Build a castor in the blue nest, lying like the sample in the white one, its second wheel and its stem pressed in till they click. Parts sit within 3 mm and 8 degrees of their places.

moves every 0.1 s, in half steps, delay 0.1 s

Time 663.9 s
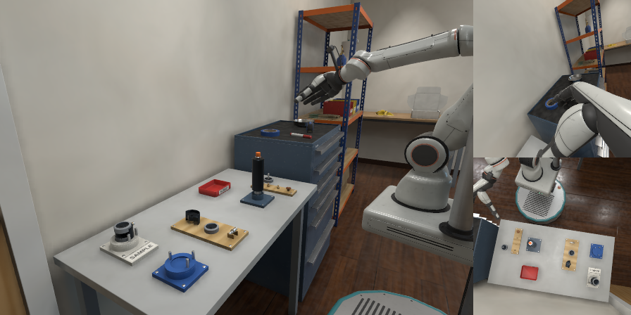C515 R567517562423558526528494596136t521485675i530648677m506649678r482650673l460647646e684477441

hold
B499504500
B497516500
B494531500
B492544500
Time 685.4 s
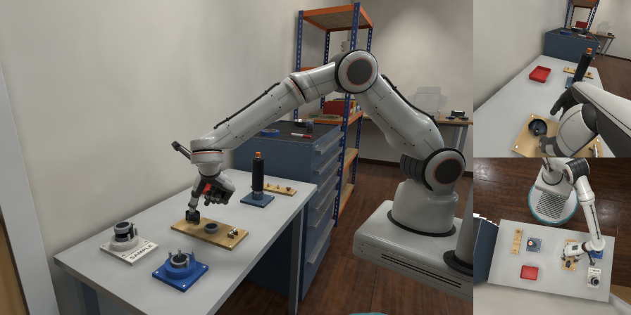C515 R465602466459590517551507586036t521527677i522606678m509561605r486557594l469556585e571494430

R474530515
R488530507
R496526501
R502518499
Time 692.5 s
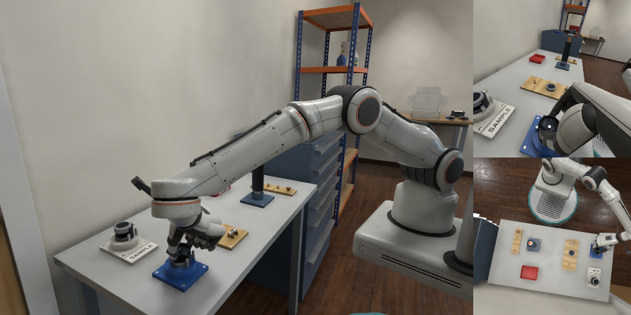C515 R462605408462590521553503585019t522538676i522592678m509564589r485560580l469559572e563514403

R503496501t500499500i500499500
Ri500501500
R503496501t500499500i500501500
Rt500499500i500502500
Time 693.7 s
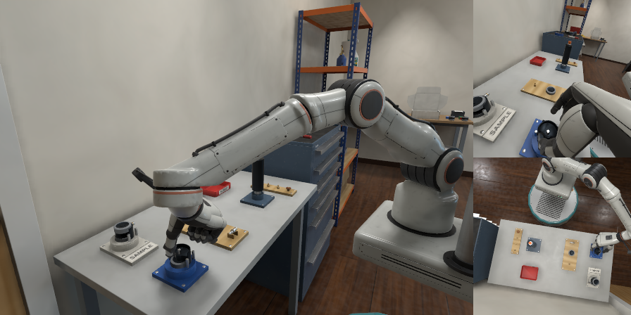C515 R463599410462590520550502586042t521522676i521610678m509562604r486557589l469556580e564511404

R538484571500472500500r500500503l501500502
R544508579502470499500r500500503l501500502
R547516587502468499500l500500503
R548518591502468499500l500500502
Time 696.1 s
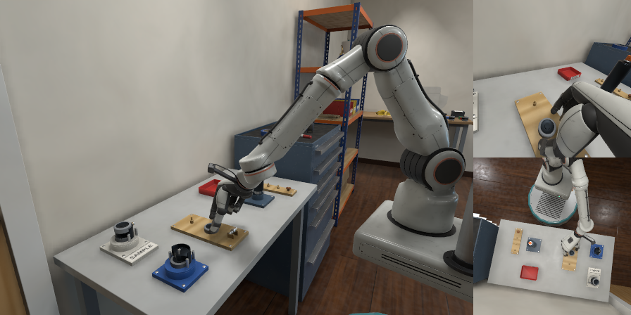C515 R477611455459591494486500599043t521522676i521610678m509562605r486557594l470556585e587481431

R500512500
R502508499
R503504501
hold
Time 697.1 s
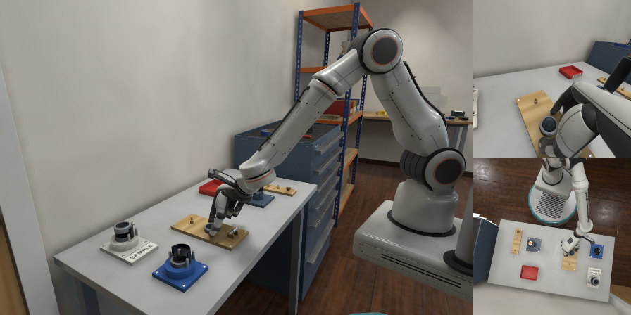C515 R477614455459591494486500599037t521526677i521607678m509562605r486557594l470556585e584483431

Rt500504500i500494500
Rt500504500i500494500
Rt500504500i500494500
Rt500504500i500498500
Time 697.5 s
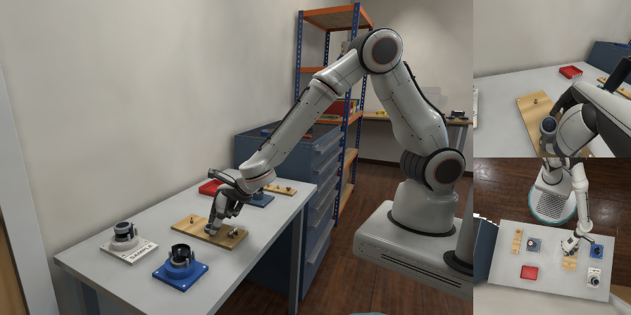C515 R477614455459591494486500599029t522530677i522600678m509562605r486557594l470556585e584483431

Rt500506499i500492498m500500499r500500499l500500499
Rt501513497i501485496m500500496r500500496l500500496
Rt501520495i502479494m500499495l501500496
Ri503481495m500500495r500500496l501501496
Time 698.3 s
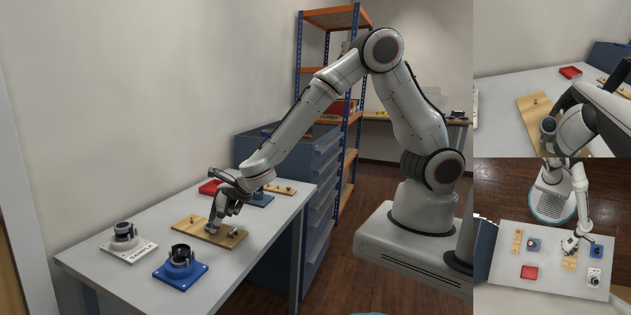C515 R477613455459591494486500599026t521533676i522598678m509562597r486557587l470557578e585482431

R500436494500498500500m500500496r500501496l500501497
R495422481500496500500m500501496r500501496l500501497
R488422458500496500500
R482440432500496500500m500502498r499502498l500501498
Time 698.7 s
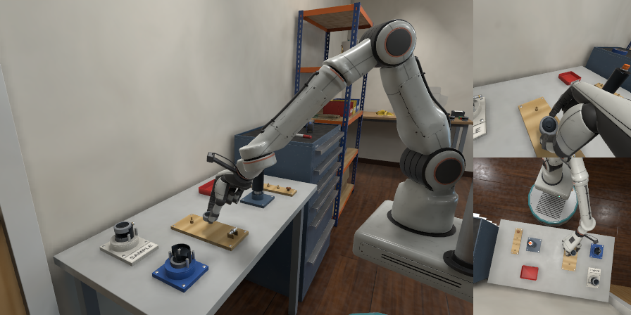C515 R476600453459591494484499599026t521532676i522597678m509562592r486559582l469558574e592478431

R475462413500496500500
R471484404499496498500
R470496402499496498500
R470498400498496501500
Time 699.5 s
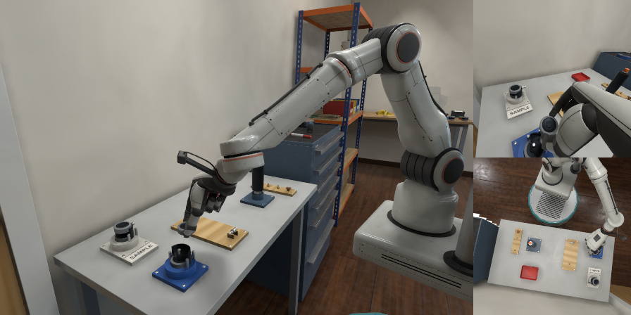C515 R464592415459591492480499598027t521532676i522597678m509564590r486560580l469560572e586483418

R491520465498498501500
R496516484
R499512498
hold
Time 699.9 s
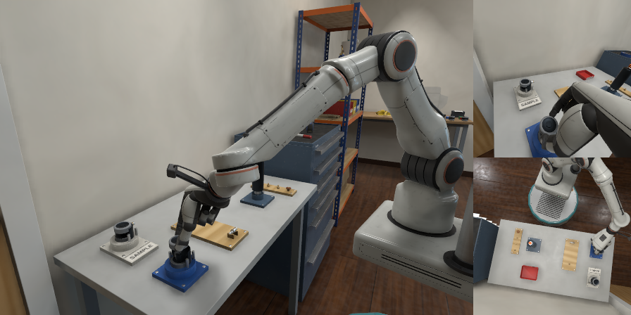C515 R461596406459591492479499598027t521532676i522597678m509564590r486560580l469560572e583487413

hold
hold
hold
hold
R503500501499498498500
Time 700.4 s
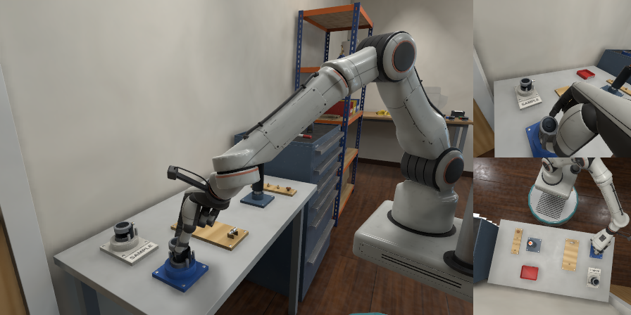C515 R461597406459591491478500598027t521532676i522597678m509564590r486560580l469560572e582487413

R503502501
R501506502
R503508501
R503508501
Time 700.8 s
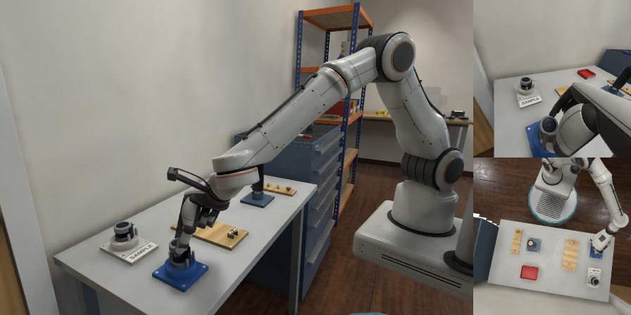C515 R461598406460591490477500597027t521532676i522597678m509564590r486560580l469560572e582488414

R503506501
R503508501
R503506501
hold
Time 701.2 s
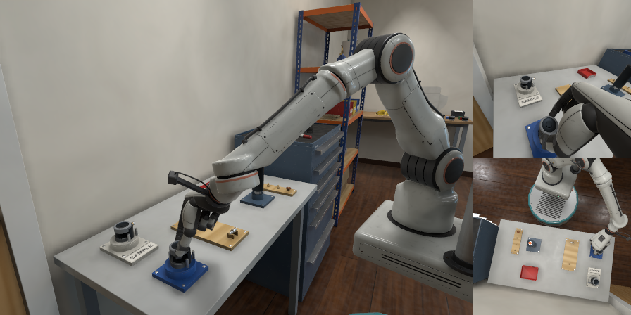C515 R461600406460591490477500597027t521532676i522597678m509564590r486560580l469560572e581488413

hold
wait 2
Rt501510498i501490498
Rt500499500i500499500
Ri500501500
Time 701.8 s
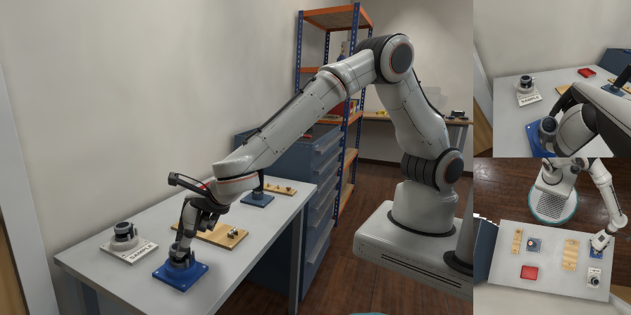C515 R461600406460591490477500597028t521532676i522598678m509564590r486560580l469560572e581488413

Rt500499500i500502500
Rt500499500i500502500
Rt500498500i500502500
Rt500494500i500507500m500499506r500499502l501498504
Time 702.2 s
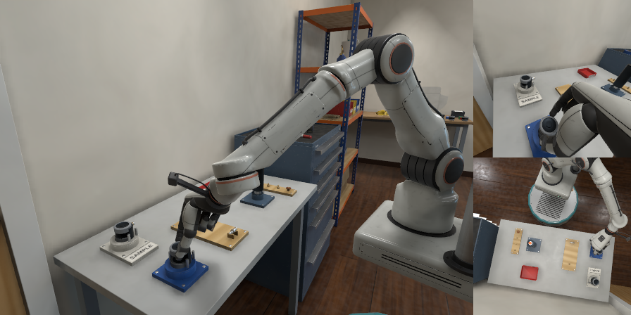C515 R461600406460591490477500597031t521530677i522601678m509564590r486560580l469560572e581488413

Rt500495500m500498510r500497509
Rt500497500m500498511l501497508
Rm499500508r500499504l500499505
R500494500m499500505r500500503
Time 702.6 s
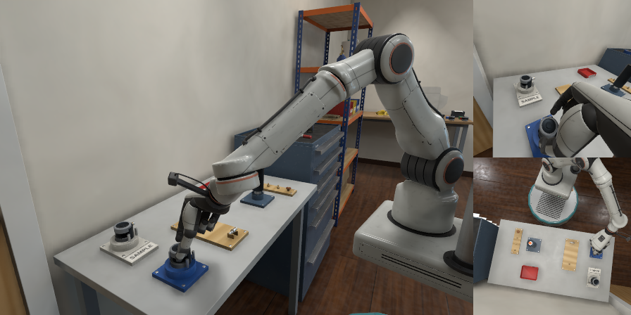C515 R461600406460591490477500597038t521525677i522607678m509561601r486557588l469556579e581488413

R500484500m500500503r500500503l501500502
R505476491t500501500l501500502
R509472475r500500503l501500502
R510478460r500500503l500500502
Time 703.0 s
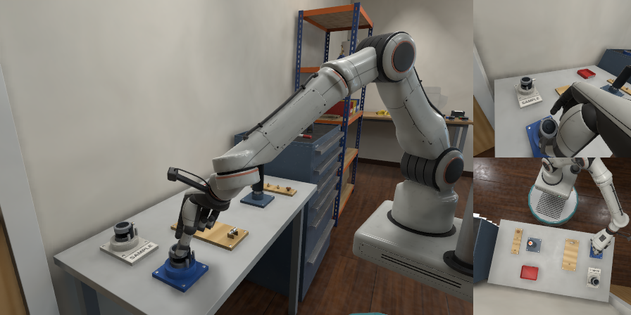C515 R462597405460591490477500597038t521525677i522607678m509561605r486557591l469556582e582488413

R511490453
R511504461l501499502
R507514480
R503512497499500498500
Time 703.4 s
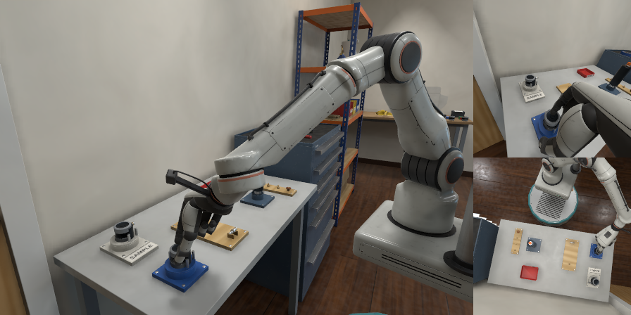C515 R463596396460591491478500597038t521525677i522607678m509561605r486557594l470556584e583488410

R503504501
R503498501500500500500
hold
hold
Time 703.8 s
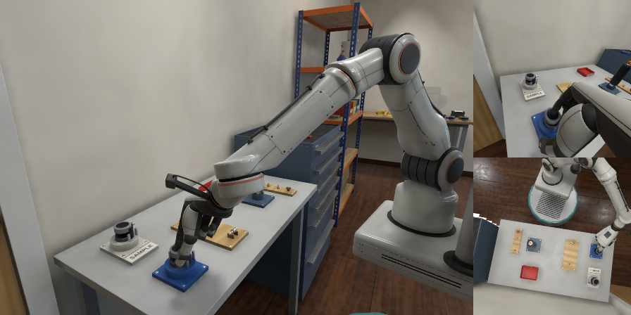C515 R464597396460591491478500597038t521525677i522607678m509561605r486557594l470555585e582489409

R500506500
R500514500
R503520501
R503526501
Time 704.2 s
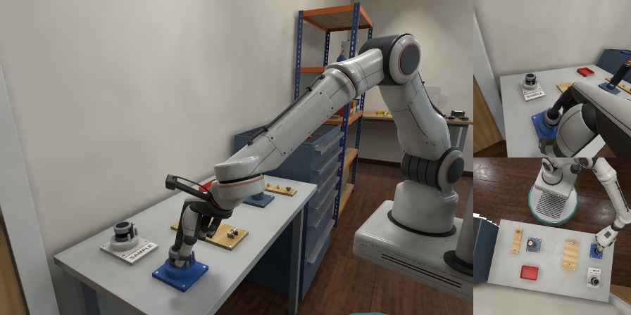C515 R463598396460591492478499598037t521525677i522607678m509562605r486557594l470555585e582489409

R502532499i499501500
R502536499
Ri499502501
hold
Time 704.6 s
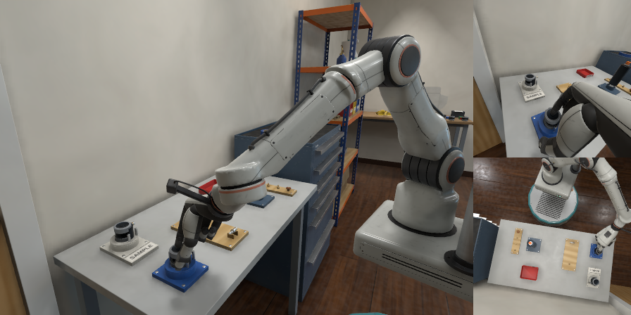C515 R463598396458591494478497598037t521525677i522607677m509562605r486557594l470555585e581490408

Ri498502501
Ri498502501
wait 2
R503518503490498497500t500506500i499496501
R504504505i500491501
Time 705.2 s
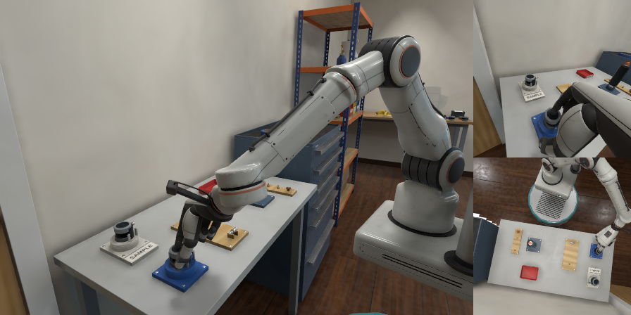C515 R463598395458591494478496598038t521525677i522607677m509562605r486557594l470555585e581490408

R512488519489488494500t500505500i500495500
R521476537488478492500t500504500i500493499
R531476557489472489500t500504500i500494499
R537490567490468487500t502521495i503478495m500500497r500500497l500501497
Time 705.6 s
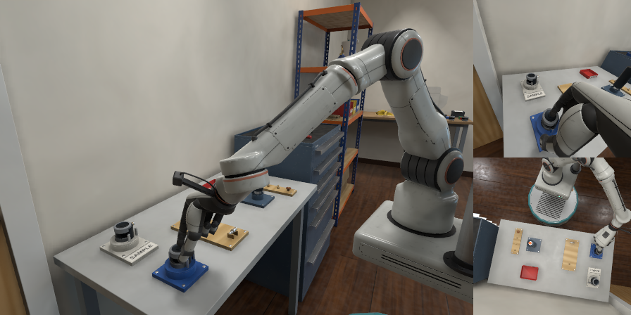C515 R465596399462591487470501595028t521532677i522601678m509561605r486557594l470555585e586485413

R538504571493468488500t500501500i500499500m500500501r500500499l500501500
R542510574494468491500t501516496i501486496m500500499r500500498l500500499
R546512579496468495500t499491502i498510502m500500502r500500502l500499502
R551512585495466498500
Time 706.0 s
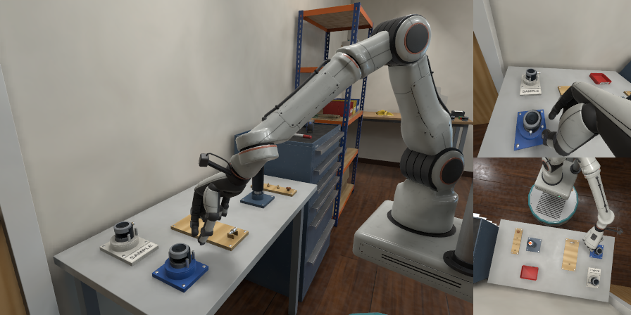C515 R474596413475593474448509585011t522543675i523590676m509561604r486557592l470556584e595477425

R551512587496468501500
R551512587498470507500
R552514585502474510500
R554514582503476512500
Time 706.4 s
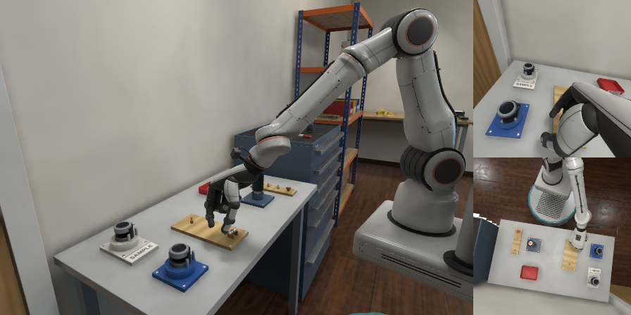C515 R486600431482592467428511569022t521536676i522597678m509561605r486557594l469555585e605472434

R550512573505480513500
R545510571508484514500
R537506561510488513500
R532504548509492512500
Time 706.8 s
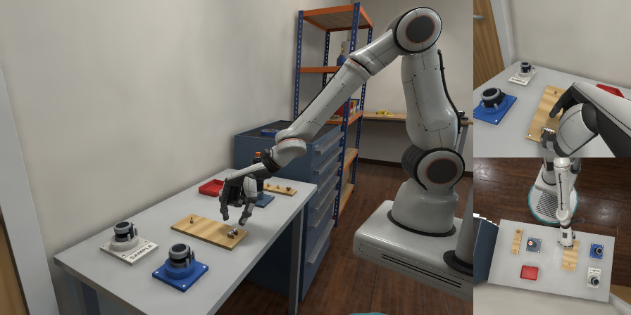C515 R497603448478592467417501556023t521535676i522597678m509561605r486557594l469555585e611471440

R523504532506496509500
R514502520503498503500
R506500510503500501500
hold
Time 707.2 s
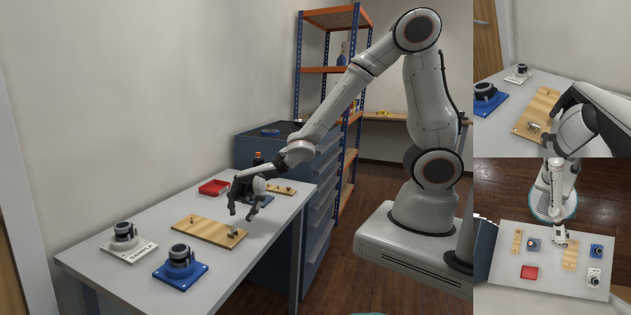C515 R502604456474592470415493552023t521535676i522597678m509561605r486557594l469555585e612470442

hold
hold
R497502493
R491508482
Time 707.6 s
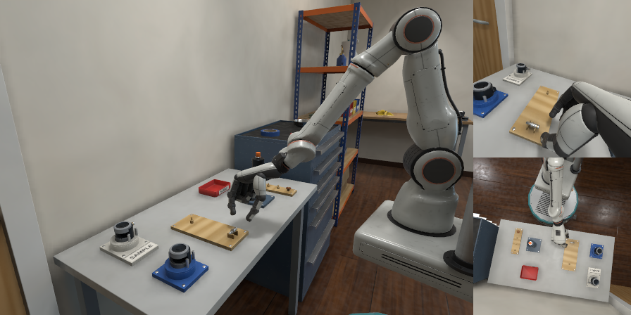C515 R502604456474592471415493553023t521535676i522597678m509561605r486557594l469555585e612470442

R483512472
R478516466
R479520469
R485524478
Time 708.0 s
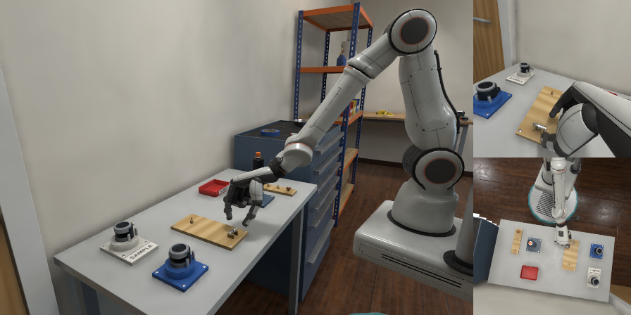C515 R498607451474592470415493553023t521535676i522597678m509561605r486557594l469555585e608472441

R494522490
R500520496
R502514499
R502508499
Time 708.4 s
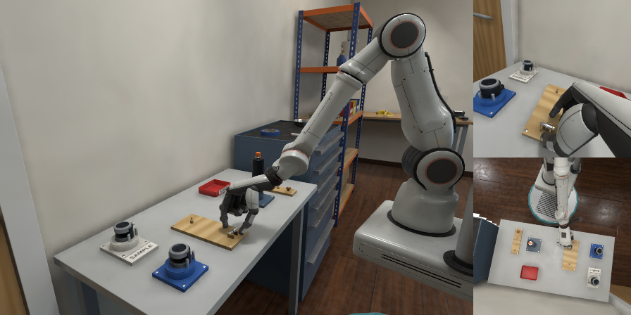C515 R496612447474592470415493553023t521535676i522597678m509561605r486557594l469555585e602474441

R503502501
hold
hold
hold
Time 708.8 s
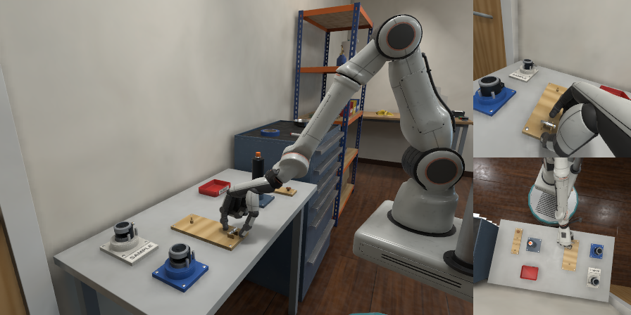C515 R496614447474592470415493553023t521535676i522597678m509561605r486557594l469555585e601474441

Rt500505500i500497500
hold
Rt500505500i500497500
Rt500504500i500497500
Rt500503500i500497500
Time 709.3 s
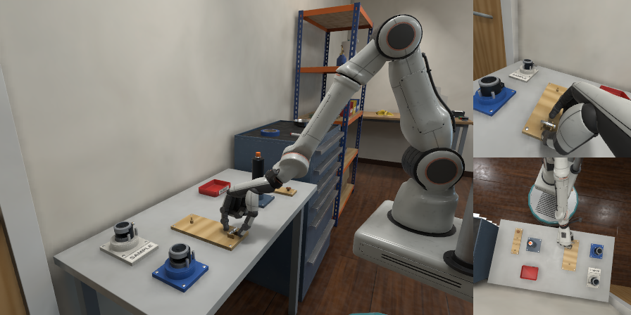C515 R496614447474592470415493553016t521540676i522595678m509561605r486557594l469555585e601474441

Rt500503500i500497500
Rt500503500i500497500
Rt500503500i500496500
Rt500503500
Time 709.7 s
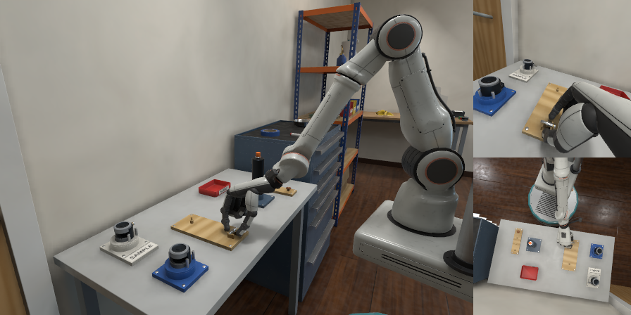C515 R496614447474592470415493553010t522544676i522591678m509561605r486557594l469555585e601474441

Rt500503500i500496500
Rt500504500i500496500
Rt499499500i500496500
Ri500496500
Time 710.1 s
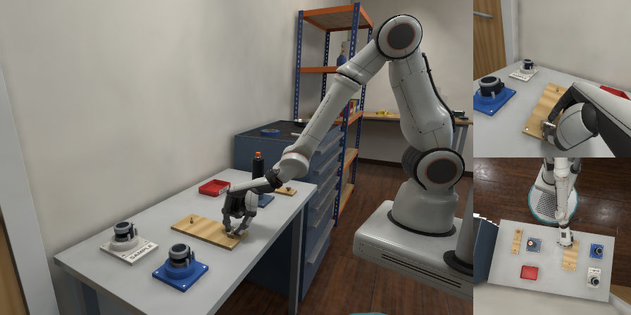C515 R496614447474592470415493553005t522547677i522586678m509561605r486557594l469555585e601474441

Rt500502500i500499500
Rt500507499i500496499m500500498r500500498l501501498
Rt501508498i501495498m500499495r500500496l501501496
R500498500t500507498i501495498r500500496
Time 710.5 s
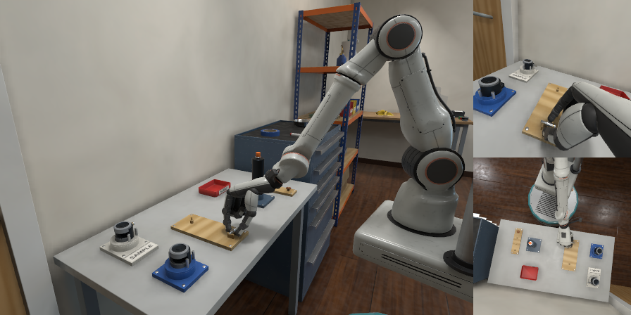C515 R496614447474592470415493553003t522548677i522584678m509561604r486557593l470556584e601474441

R499498496t499507498i501495498m500500495r500500496l501501496
R499498496t499507498i500495499m500500495r500500496l501501496
Rt500503499i500499500r500501496
Rt500503499i500498499m500500496r500501496l500501497
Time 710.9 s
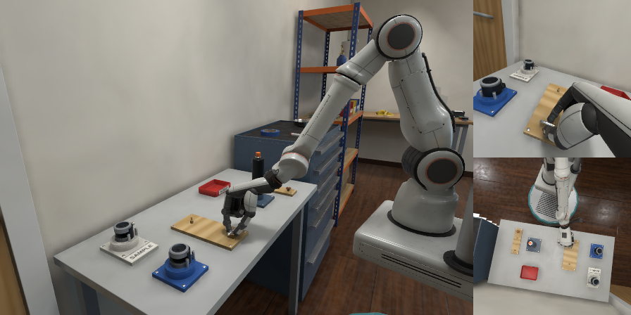C515 R495614446474592470415493553000t522552676i523581677m509561597r486557587l470557578e601474441

Rm500500496r500501496l500501497
Rm500500496r500501496l500501497
R503494501t500504499i500497499m500501497l500501497
R503486501m500501497r499501497
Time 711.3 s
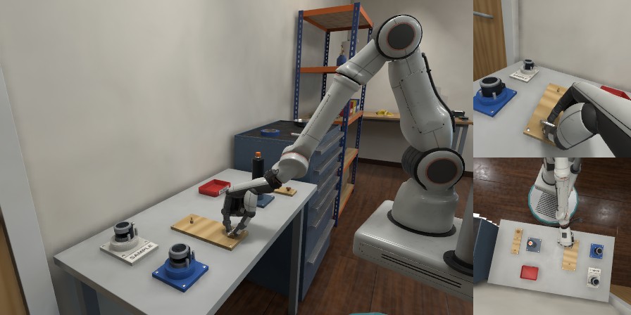C515 R495614446474592470415493553000t522552675i523581676m510561593r486558582l470558575e601474441

R499474496501500504500m500501498r499502498l500501498
R492462490505502507500i500496499m500502498
R476460477507502506500r500502499
R452470461506502504500
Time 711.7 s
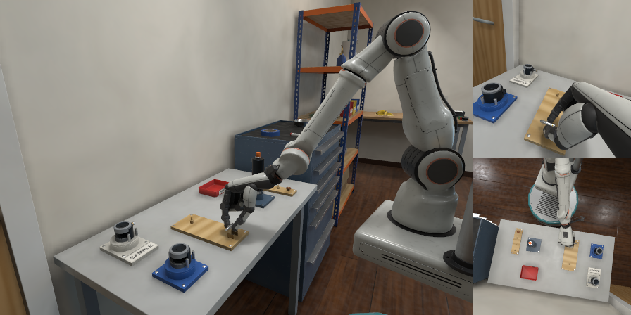C515 R493607445470592473416489553000t522552675i523581677m510564590r486560580l469560572e604473440

R436484452504502500500t501506499i501495499
R433496449503502497500t501508498i501493498
R432500447501502497500t501510497i501491497
R437504449497502497500t501511496i502488496
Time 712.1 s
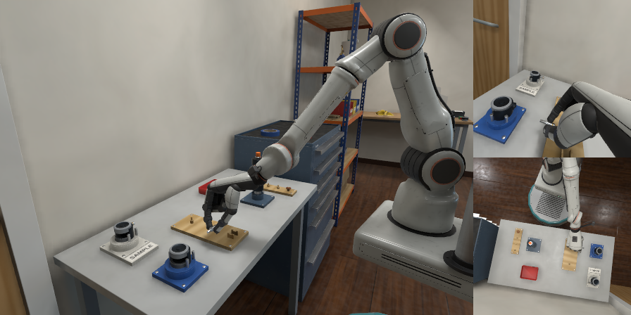C515 R479605435471593476417488554000t522553676i523581677m510564589r486561580l469560572e599475436

R444504449495502498500t501512496i502487495
R455504457495502498500
R469504465t501512496i502486495
R482502477497500499500
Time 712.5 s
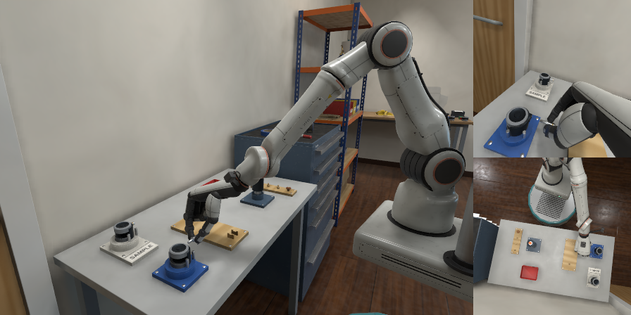C515 R467607424473593473417492556000t523554675i523580677m510564589r486561580l469560572e590479432

R490500487i502488496
R496498495t501510497i502489497m499500499
Rt501505499i501494499r499501499
Rt500503500i500496499
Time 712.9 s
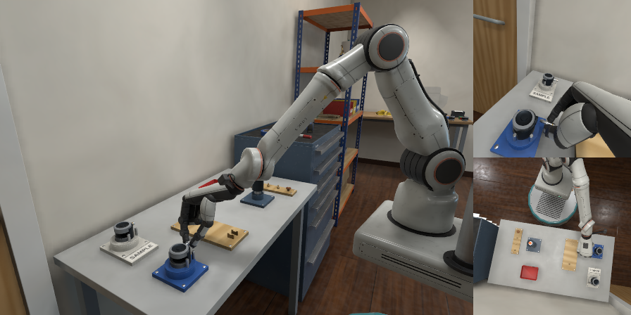C515 R465608422474593473417493556000t523554675i523580677m509564589r486561580l469560572e587481431

Rt500503499
R502498499t501506498i501494498
R505496496
R506496493
